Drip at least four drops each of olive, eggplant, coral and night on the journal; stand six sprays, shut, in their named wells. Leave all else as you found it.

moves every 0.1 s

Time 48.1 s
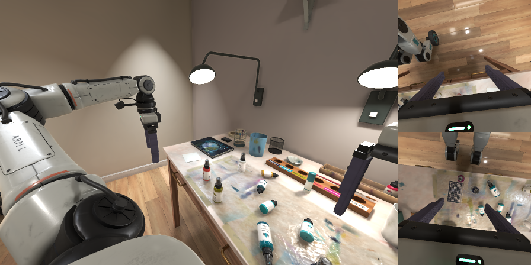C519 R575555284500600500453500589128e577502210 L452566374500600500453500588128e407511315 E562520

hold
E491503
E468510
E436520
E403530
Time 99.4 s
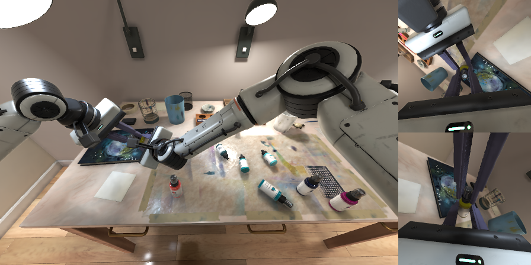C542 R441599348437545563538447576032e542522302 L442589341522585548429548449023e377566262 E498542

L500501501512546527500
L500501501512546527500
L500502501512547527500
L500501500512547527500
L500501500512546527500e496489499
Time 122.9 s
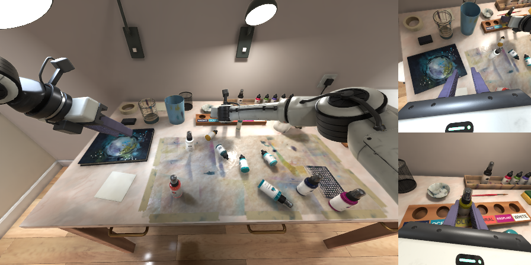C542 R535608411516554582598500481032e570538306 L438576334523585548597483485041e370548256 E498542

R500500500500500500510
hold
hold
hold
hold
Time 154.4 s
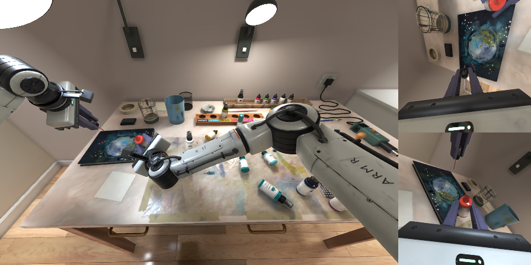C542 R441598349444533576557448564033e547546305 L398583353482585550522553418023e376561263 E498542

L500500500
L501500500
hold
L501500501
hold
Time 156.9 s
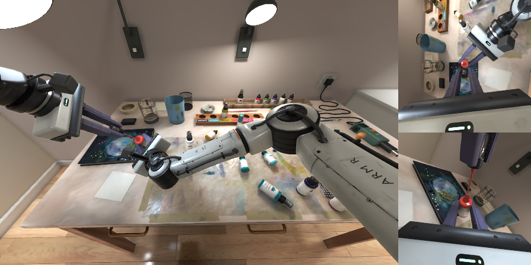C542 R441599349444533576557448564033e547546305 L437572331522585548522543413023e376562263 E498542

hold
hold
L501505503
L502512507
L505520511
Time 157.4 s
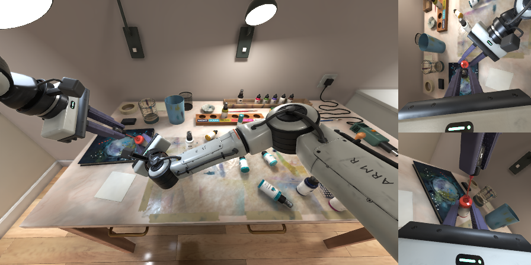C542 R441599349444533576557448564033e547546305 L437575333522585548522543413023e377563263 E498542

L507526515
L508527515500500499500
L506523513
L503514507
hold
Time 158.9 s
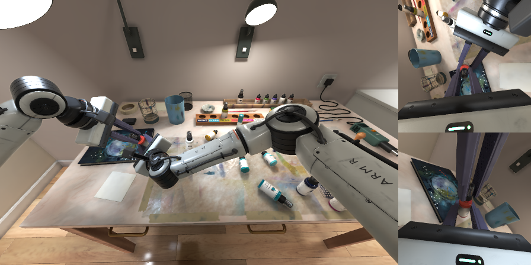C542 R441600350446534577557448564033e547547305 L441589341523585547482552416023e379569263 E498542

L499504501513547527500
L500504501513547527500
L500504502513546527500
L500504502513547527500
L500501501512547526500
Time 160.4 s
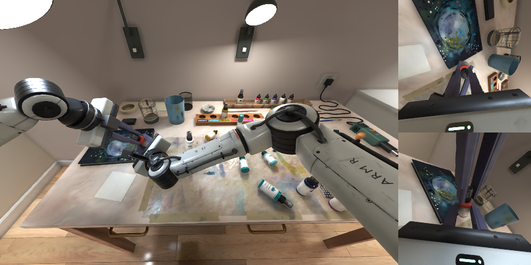C542 R441599349445534576557448564033e546546305 L441590341522585548517449584023e374556261 E498542

L501501500513547526500
L501501500513547526500
L501501501512547526500
L501501501512547526500
L500501500512548526500
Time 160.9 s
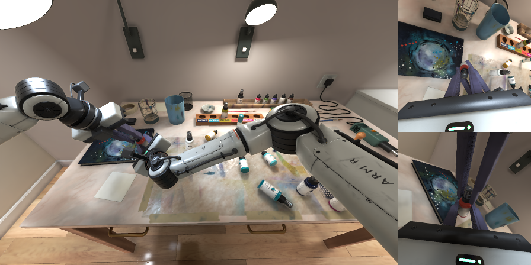C542 R441599349445534576557448564033e547546305 L441590341522585548591465521023e373554261 E498542

L500501500512548526500
L500501500512547525500
L501501500512545524500
L501501500508529516500
L501501500503511506500
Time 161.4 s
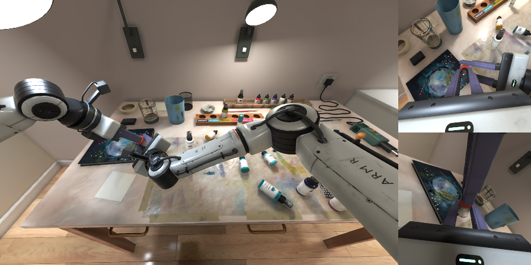C542 R441599349445534576557448564033e547546305 L441590341522585548587505451023e372552260 E498542

hold
hold
L501501500499500499510
L501501500499500499509
hold
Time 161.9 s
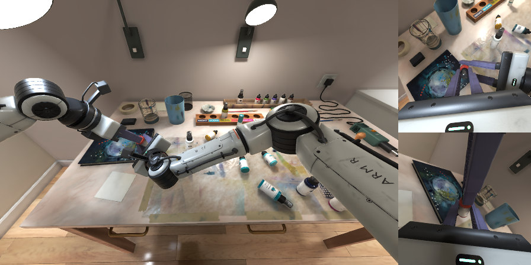C542 R441599349445534576557448564033e547546305 L441590341522585548587505451023e372552260 E498542

hold
hold
L500500500500500500500
L499500500500499499500
L500500500496484491500
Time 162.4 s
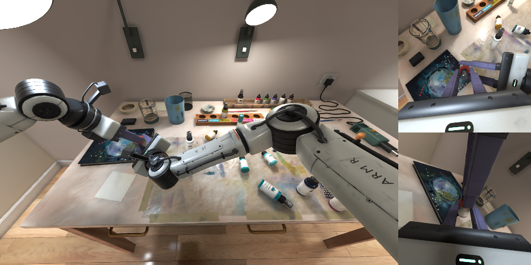C542 R441599348444533576557448564033e547546305 L441590341523585548589502454032e372552260 E498542

L500500500491465481500e500501500
L500500500488456475500
L500499500487454474500
L500500500487453474500
L500500500488453474500
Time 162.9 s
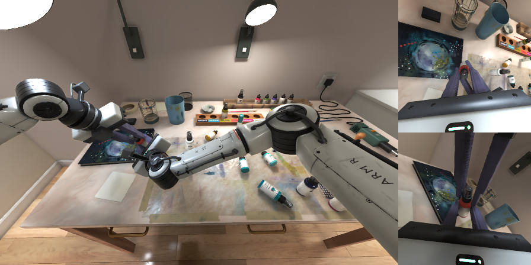C542 R441599349444533576557448564033e547546305 L441590341523585547583457537032e373554261 E498542

L500500500488454474500
L500500500488454474500
L500500500487453474500e501503501
L500500500487453474500
L500500500488454474500
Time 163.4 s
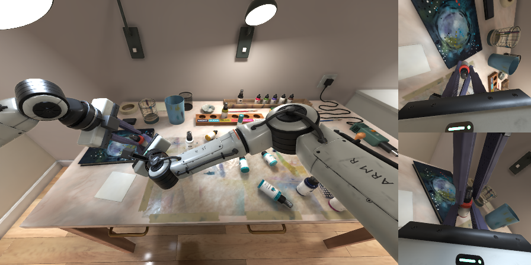C542 R441599349444533576557448564033e547546305 L441590341523585548497452588032e374556261 E498542

L500500500488454474500
L500499500487453474500
L500500500487453474500
L500500500487454474500
L500500500488454474500e501504500
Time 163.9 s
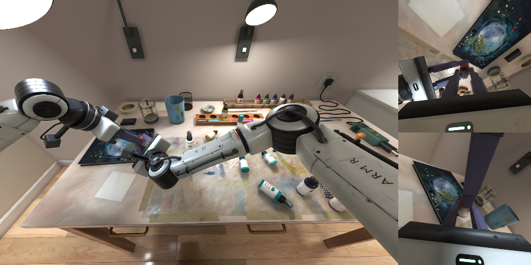C542 R441599349444533576557448564033e547546305 L441590341523585548415494552032e375560261 E498542

L500500500488453474500
L500500499487453474500
L500500499487454474500
L500500500488454474500
L500500500488454474500
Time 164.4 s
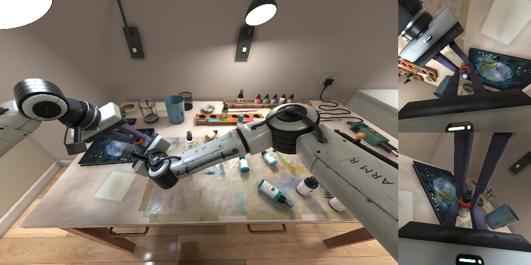C542 R441599349444533576557448564033e547546305 L441590341523585548416542465032e376564262 E498542

L500500500488453474500
L500500500487453474500
L501500500487454474500e504507502
L500500500488454474500
L500500500488455475500
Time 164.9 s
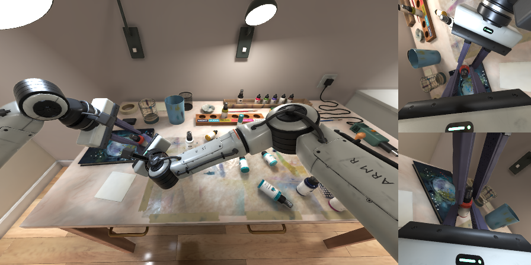C542 R441599349444533576557448564033e547546305 L441590341523585547500549413032e379568263 E498542

L500500500492469483500
L500500500497487493500
L500500500
L500500500500501500494
hold
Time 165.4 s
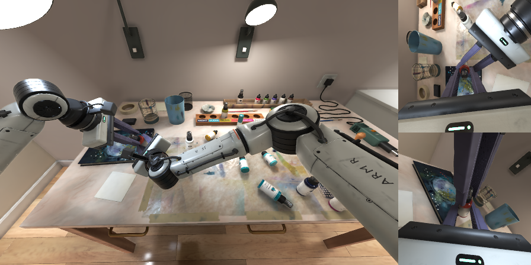C542 R441599349444533576557448564033e547546305 L441590341523585547522543412032e380570263 E498542

hold
hold
hold
L500500500500500500494
hold
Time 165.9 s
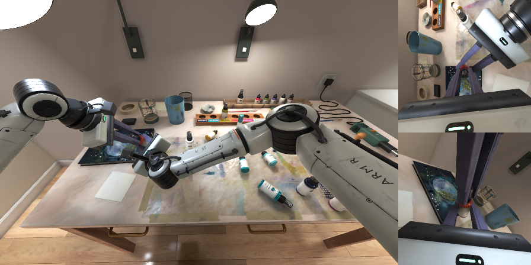C542 R441599349444533576557448564033e547546305 L441590341523585547522543412023e380570263 E498542

L500500500500500500494
hold
hold
hold
hold
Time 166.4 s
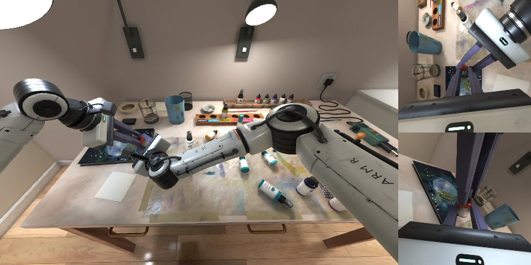C542 R441599349444533576557448564033e547546305 L441590341523585547522543412023e380570263 E498542

L500500500505519511500
L500500500511539522500
L500500500513546526500
L500500501513546526500
L500500501512546526500
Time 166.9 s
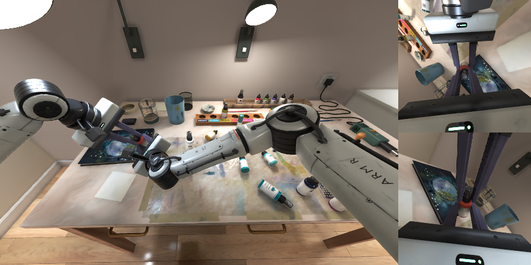C542 R441599349444533576557448564033e547546305 L441590341523585547442551436023e378567262 E498542

L500500500512547526500
L500500500513547526500
L500499500513547526500
L500499501513547526500
L501500501513547526500
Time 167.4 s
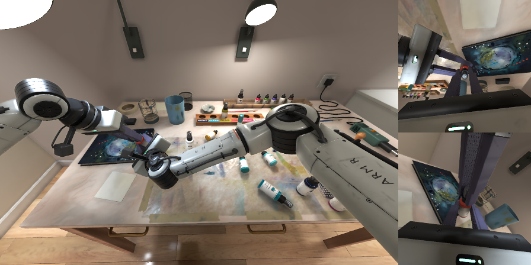C542 R441599349445533576557448564033e547546305 L441590341522585547403514520023e376562262 E498542

L501500500513546525500
L501500500513546525500
L501500500512547526500
L501499500512547526500
L501500500513547525500e496491497
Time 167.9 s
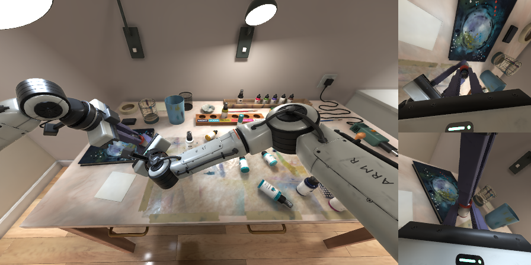C542 R441599349445534576557449564033e547546305 L441590341522585548460463584023e375559262 E498542

L501500500512546524500
L501499500510537520500
L501499500507528515500
L501500500506525513500
L501500500506524513500
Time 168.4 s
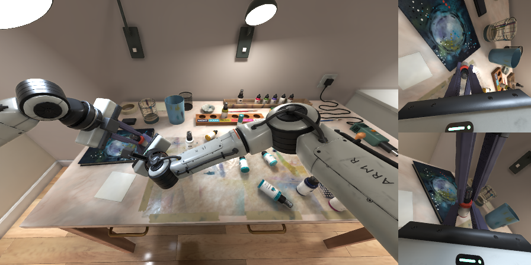C542 R441599349444534576557449564033e547546305 L441590341522585548533448578023e373555261 E498542

L501500500506523512500
L501500500506523512500
L500500500506524512500
L500500500506524513500
L500499500506523513500
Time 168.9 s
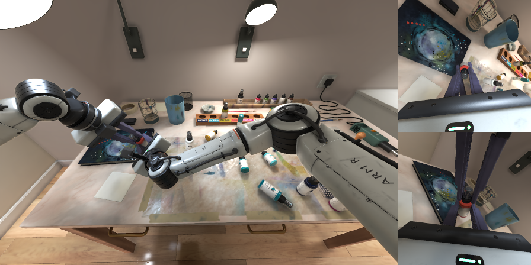C542 R441599349444534576557449564033e547546305 L441590342522585548571452552023e373554261 E498542

L501500500506523512500
L501500500506523512500
L500500500506523513500
L500499500506523513500
L501500500506523513500
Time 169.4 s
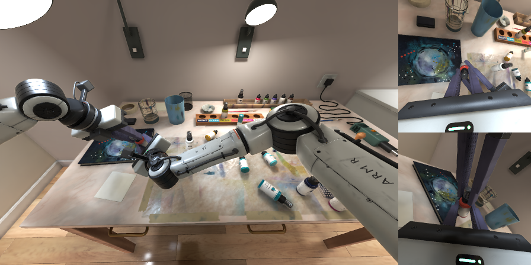C542 R441599349444533576557449564033e547546305 L441590341522585548595470510023e373553261 E498542

L501500500506523513500
L500500500506524513500
L500500499506524513500
L500499500506523512500
R500500500500500500500 L500500500499495497500
